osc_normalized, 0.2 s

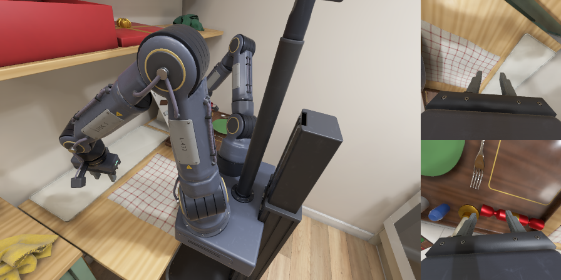R 365 -422 846, 11 -1 -99, -34 94 -4, 66. L 397 221 974, 18 -23 -96, 93 36 9, 40. Base. Camera -40 505 1472, 26 -77 -58, -91 -39 11

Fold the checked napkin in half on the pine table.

[0.105, 0.282, -0.022, -0.021, 0.030, 0.299, -0.20, 0.094, -0.099, -0.133, 0.101, 0.063, -0.127, 0.27, 0.000, 0.000, 0.000]
